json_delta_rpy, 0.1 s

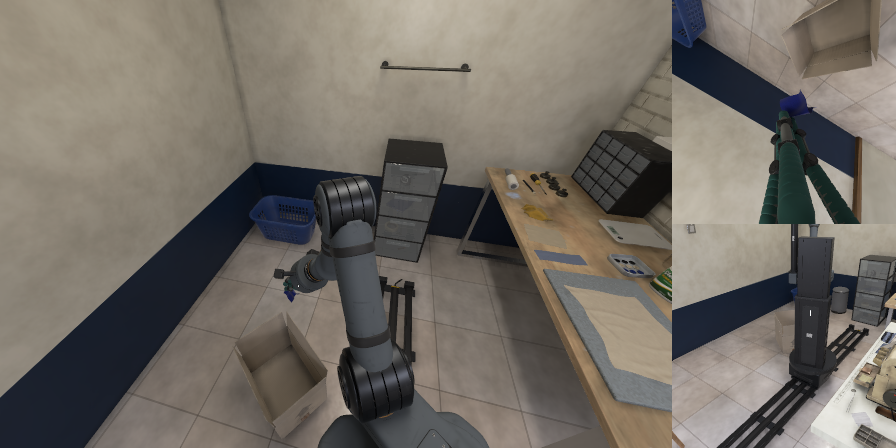R 542 316 898, 35 51 -79, -45 -65 -62, 3. Base. Camera 25 166 1596, 77 -2 -64, -2 -100 0

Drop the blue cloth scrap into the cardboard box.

{"arm": {"grip": 0.00}, "base": {"forward": 4.7, "left": -1.4, "turn_left": 0.9}}
